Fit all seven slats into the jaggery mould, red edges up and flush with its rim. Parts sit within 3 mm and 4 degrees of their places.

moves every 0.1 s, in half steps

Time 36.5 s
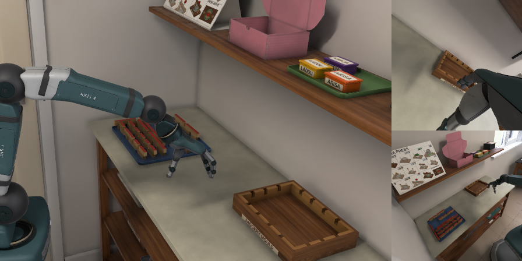C525 R506679554500600500598500517096t515488623i521606624m504606625e393608530

hold
Rt500499499i500502499
Rt500492497i500509496m500505498
Rt499485492i500517490m500512493
Rt501480487i500522484m500520486
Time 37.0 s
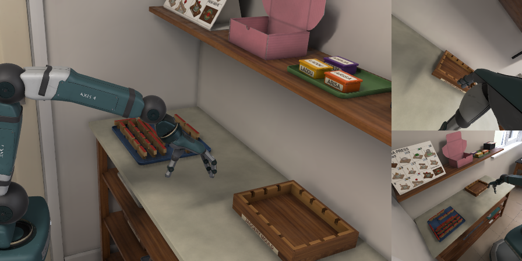C525 R506679554500600500598500517096t515481620i521611622m504611623e393608530

Rt501483486i500518486m500515488
Rt499490491i500511490m500510491
Rt499496495i500505495m500507495
Rm500505497
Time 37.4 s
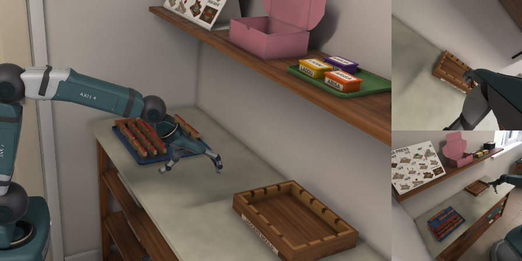C525 R506679554500600500598500517096t515465608i521630608m504627610e393608530

Ri501499501m500501500
Ri502495505m501495506
hold
Ri501495505m500497505
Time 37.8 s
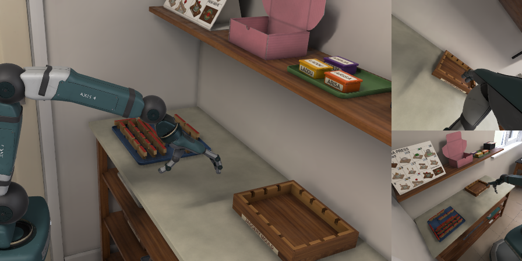C525 R506679554500600500598500517096t515464607i522627610m504627612e393608530

Ri500494505m500502502
Ri500494505m500504501
Ri499494504m500505499
Ri499494504m500505498
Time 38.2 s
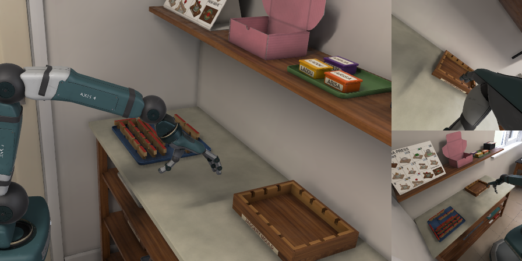C525 R506679554500600500598500517096t515464607i523621616m504629616e393608530

Ri499494504m500506499
Rm500505499
Ri500499501m500504499
Rm500505498
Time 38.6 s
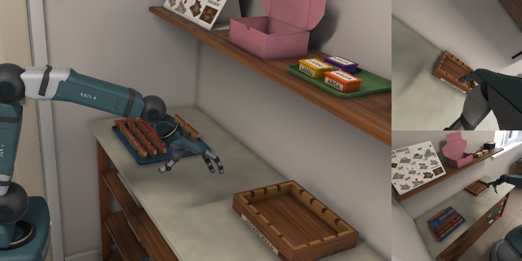C525 R506679554500600500598500517096t515464607i522615620m504636614e393608530

Rm500505497
Rm500505497
R500496500m500505497
R500486500e500486500
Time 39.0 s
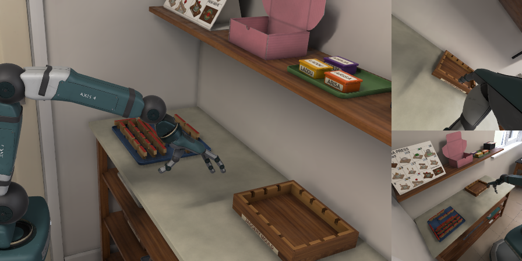C525 R506679554500600500598500517096t515464607i522615620m504642610e393608530

R500470500m500503498e500468500
R500456500m500503498e500456500
R500448500m500503498e499456498
R500446500m500503498e497456500
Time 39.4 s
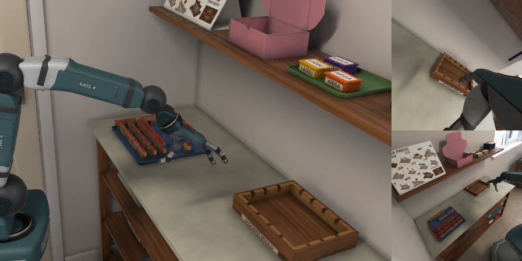C525 R506670555500600500598500517096t515464607i522615620m504647608e393600530

R500452500m500503498e500456500
R500454500m500502499e500456500
R500456500e500456500
R500458500e500456500
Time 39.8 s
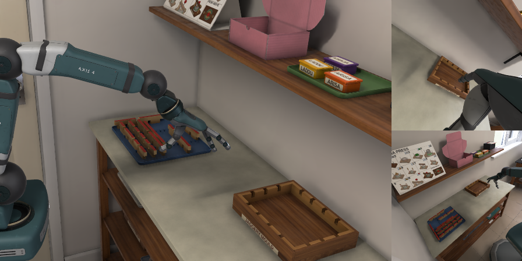C525 R506660555500600500598500517096t515464607i522615620m504650606e393591530

R500458500e500456500
R500458500e500456500
R500456500e500456500
R499458498e500456500
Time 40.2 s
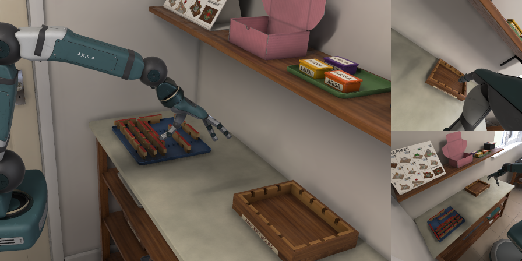C525 R506652555500600500598500517096t515464607i522615620m504650606e393582530

R500464500e501456502
R500476500e503462500
hold
hold
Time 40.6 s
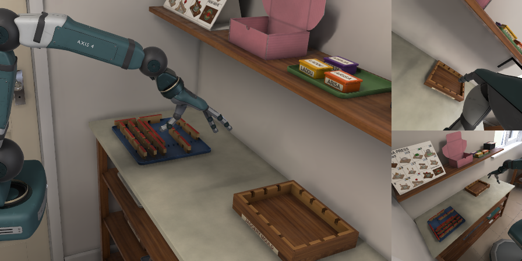C525 R506646555500600500598500517096t515464607i522615620m504650606e394575530

hold
hold
hold
R506508498498500504500
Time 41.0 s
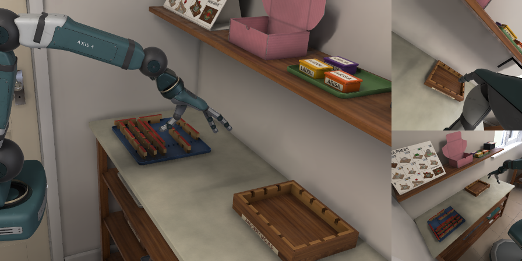C525 R506647555500600500598500517096t515464607i522615620m504650606e393575530

R513520497497498508500
R522542495495496515500
R529560494493496522500
R535580491489494528500
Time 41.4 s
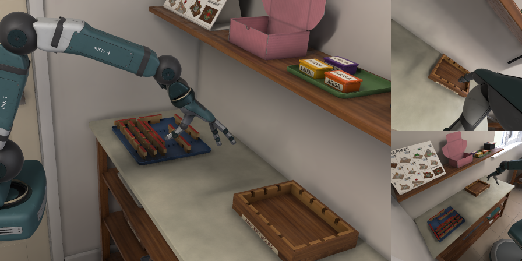C525 R510654553490599496598511519096t515464607i522615620m504650606e403577532

R538592489489492533500
R537602484490492535500
R532606483490492535500
R527608482492490533500
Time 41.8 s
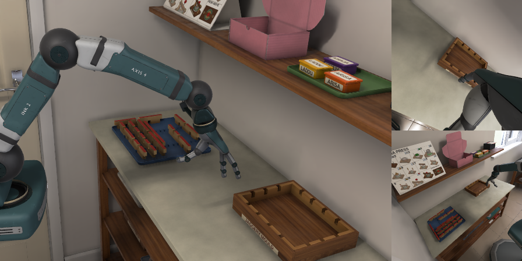C525 R517677550464592487589539523096t515464607i522615620m504650606e425586535

R523606483492490533500
R518596484495492531500
R511584485497492527500
R506560489497494518500
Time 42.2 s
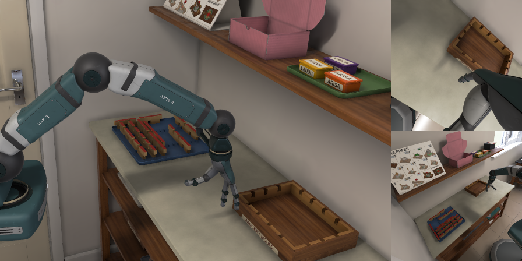C525 R519696547446582480577557527096t515464607i522615620m504650606e444600536

R503540492499496511500
R502518496
hold
R500498500500500500500
hold
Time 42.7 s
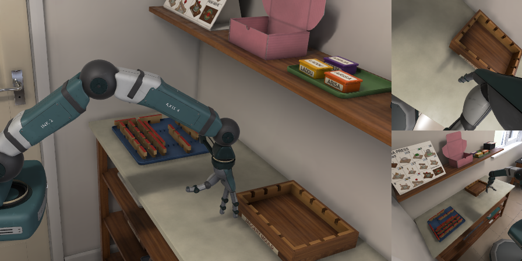C525 R519699546443580480575560527096t515464607i522615620m504650606e448605536

hold
hold
B501500505
B503500514
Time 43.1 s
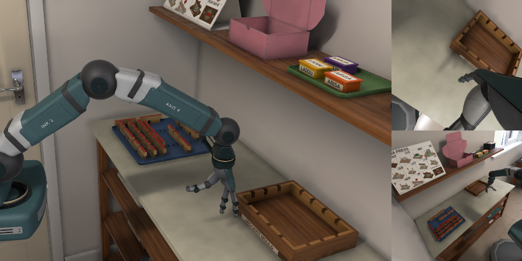C525 R519699547443580479575560528096t515464607i522615620m504650606e448605536

B505500525
R500500503 B507500535
B508500544
R500500503 B510501553
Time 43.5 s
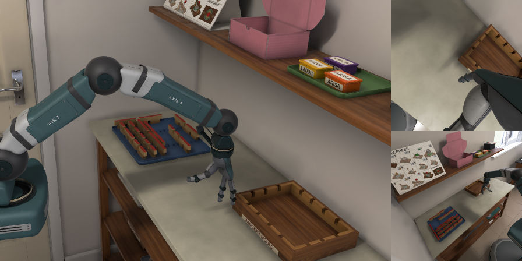C525 R519699564446580473572560535096t515464607i522615620m504650606e449605544

R500500503 B512501562
B514501568
B515501573
B515501578
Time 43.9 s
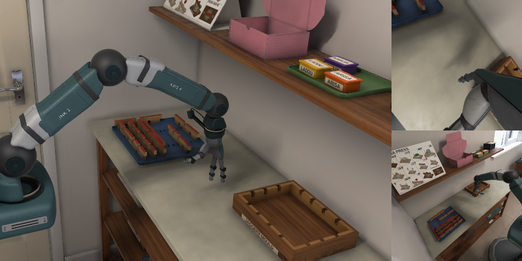C525 R515699590451580465564560547096t515464607i522615620m504650606e449605560

R498500501 B516501583
B517501585
B517501586
B516501585
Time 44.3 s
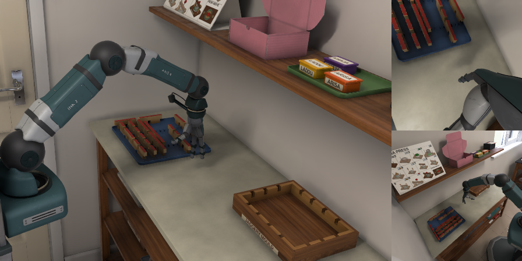C525 R500699630462580453549560563096t515464607i522615620m504650606e445605581

B516502584
B516501581
B515501576
B514501570
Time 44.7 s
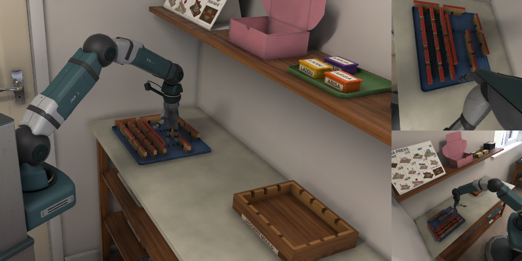C525 R479699658474580445534560572096t515464607i522615620m504650606e437605599

B513501565
B512501558
R502500499 B510501549
B508501540
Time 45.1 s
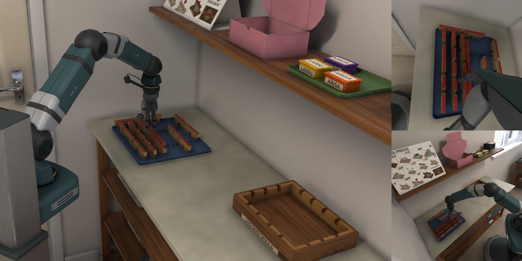C525 R463699674482580442523560576096t515464607i522615620m504650606e428605611

R502498499 B505501529
B504501519
R502500499 B502500509
R504500499
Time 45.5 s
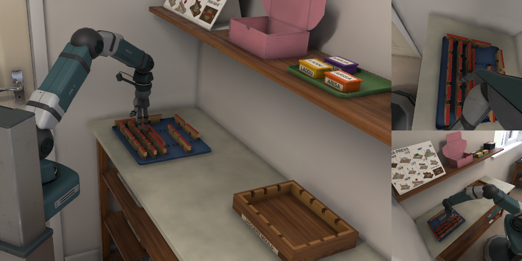C525 R455699680486580441518560578096t515464607i522615620m504650606e425604615

hold
hold
hold
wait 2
R496500501 B500500499
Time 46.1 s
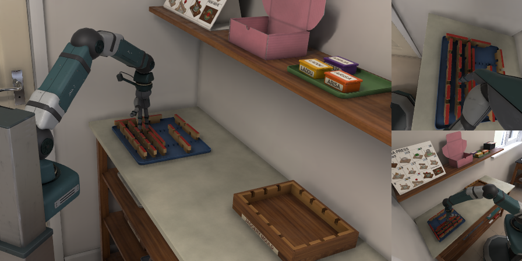C525 R456699680486580441519560578096t515464607i522615620m504650606e425605614

B501500497
R494500500500498500500 B501500495
R494500500 B502500493
R492498499 B502500492
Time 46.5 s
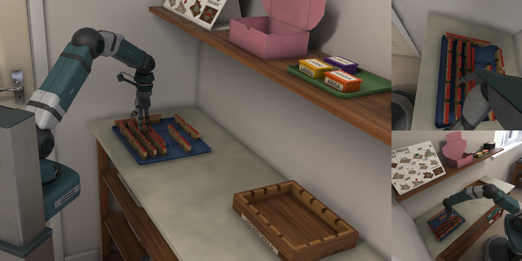C525 R457699679486580441519560578096t515464607i522615620m504650606e425604614

R490498501500498500500 B502500491
R486500502 B502500490
R480500501500496500500 B503500489
R479500503500496500500 B503500487
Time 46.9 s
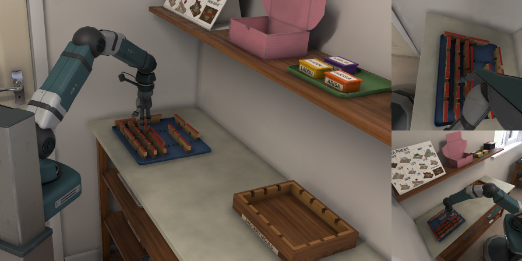C525 R458699679485580442520560577096t515464607i522615620m504650606e426603614

R477502504500496500500 B504500486
R476500502500496500500 B504500485
R473500505500496500500 B504500484
R468500506500494500500 B504500482
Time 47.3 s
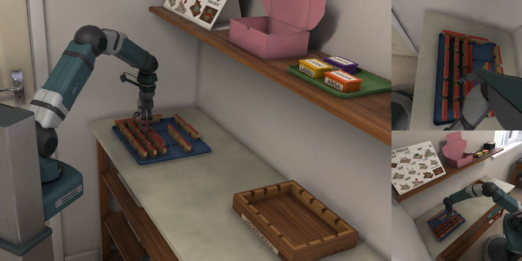C525 R459699678484580442521560577096t515464607i522615620m504650606e427602614

R467498505500494500500 B505500482
R466498506500494500500 B505500481
R462502509500494500500 B505500480
R460500508500492500500 B505500478
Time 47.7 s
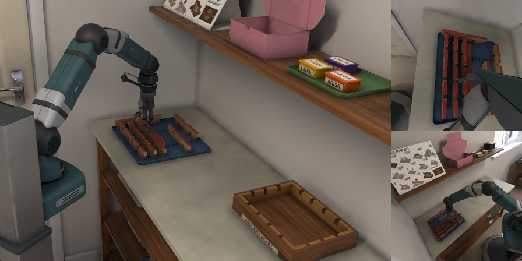C525 R460699678484580442521560577096t515464607i522615620m504650606e428601614

R460500508500492500500 B506500478
R457500508500492500500 B506500477
R454500511500492500500 B506500477
R454498511500492500500 B506500476
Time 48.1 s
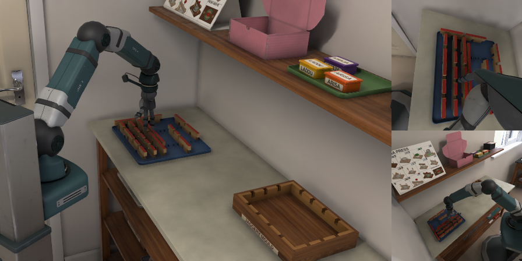C525 R461699677484580442522560577096t515464607i522615620m504650606e430599614

R451500511500492500500 B506500475
R451500511500490500500 B506500475
R449500512500490500500 B506500474
R449500512500490500500 B506500474
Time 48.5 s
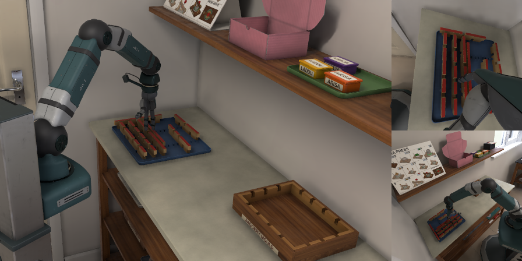C525 R462699677483580442522560577096t515464607i522615620m504650606e431598614

R448500513500490500500 B507500474
R445500513500490500500 B507500474
R445500513500490500500 B507500474
R447500512500492500500 B506500473
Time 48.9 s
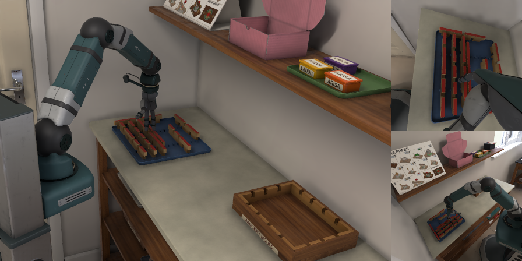C525 R462699677483580443522560577096t515464607i522615620m504650606e433596615

R447498512498490501500 B507500473
R448500513498490501500 B507500474
R446500514500490500500 B507500474
R444500514500490500500 B506500474
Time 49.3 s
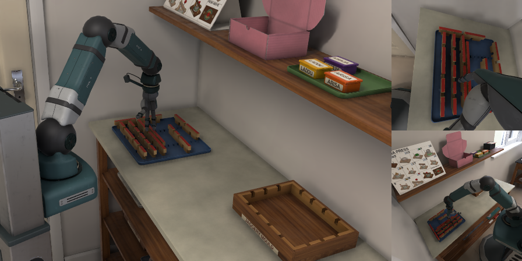C525 R462699676483580442523560577096t515464607i522615620m504650606e434595615

R445498513500490500500 B506500474
R448500513500490500500 B506500475
R448500513500490500500 B506500475
R448500513500490500500 B506500476
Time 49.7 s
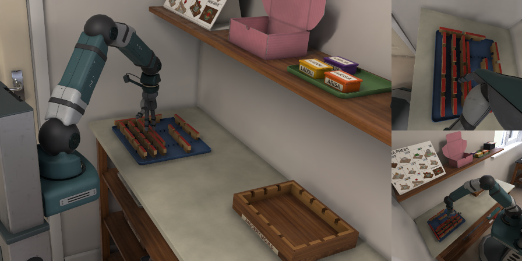C525 R462699676483580442522560577096t515464607i522615620m504650606e435594615

R449500512500492500500 B506500477
R451500513500492500500 B506500477
R452500512500492500500 B506500478
R454500511500490500500 B506500479
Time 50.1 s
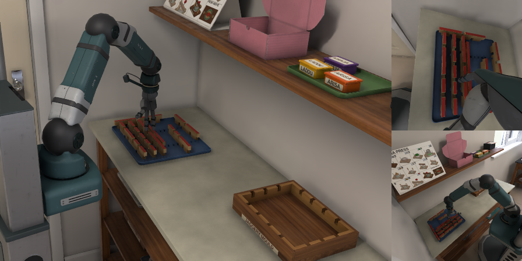C525 R462699677483580442523560577096t515464607i522615620m504650606e437593615

R455500512500490500500 B505500480
R456500514500492500500 B505500480
R459498511500494500500 B504500481
R461498510500494500500 B504500483
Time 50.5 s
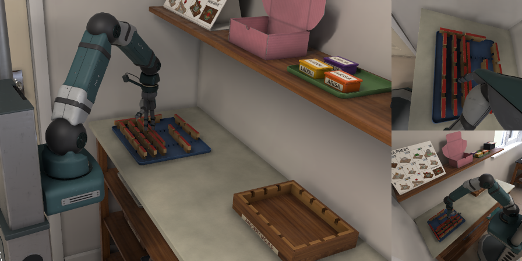C525 R461699677483580442522560577096t515464607i522615620m504650606e437593615

R462500509500492500500 B504500484
R462500509500492500500 B504500485
R467500510500494500500 B504500486
R468500509500494500500 B503500488
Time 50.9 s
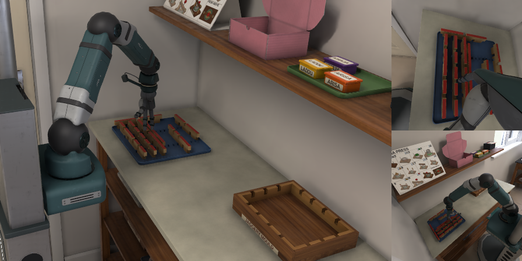C525 R460699677484580442522560577096t515464607i522615620m504650606e438592615

R472500508500494500500 B503500489
R475500508500496500500 B502500490
R478500505500496500500 B502500491
R480500504500496500500 B502500493
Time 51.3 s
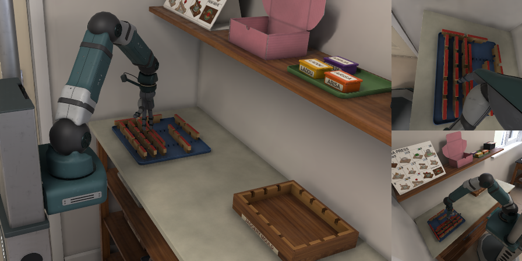C525 R459699678484580442521560577096t515464607i522615620m504650606e438592615

R483500504500496500500 B502500495
R487500506 B501500496
R488500505500498500500 B501500497
R491498502
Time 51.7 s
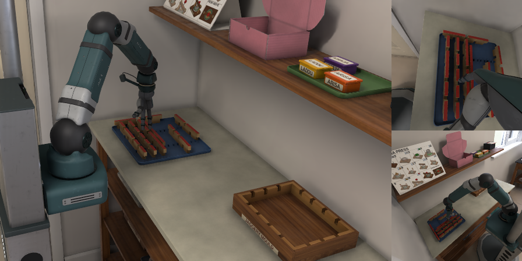C525 R459699678484580442521560577096t515464607i522615620m504650606e438592615

R494500502500498500500
R496500501
R494500502
hold
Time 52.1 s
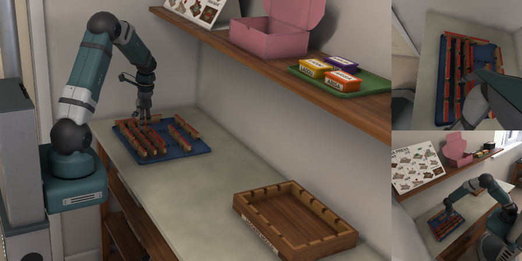C525 R458699679485580442520560577096t515464607i522615620m504650606e438592616

hold
hold
R490514504500498500500
R481528509500496500500
R481536509
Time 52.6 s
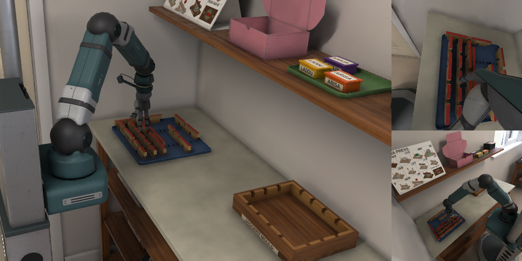C525 R456701679485580442519560577096t515464607i522615620m504650606e437593617

R487534506500498500500
R494538502
R497540500
R500536500
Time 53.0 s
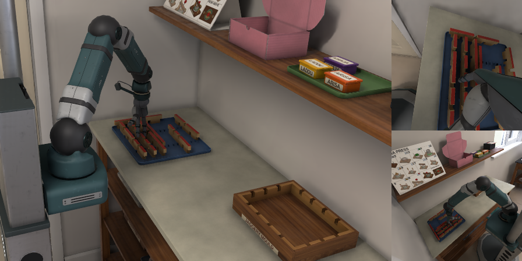C525 R454709680486580441518560578096t515464607i522615620m504650606e438596621

R502526499
R502514499
hold
hold
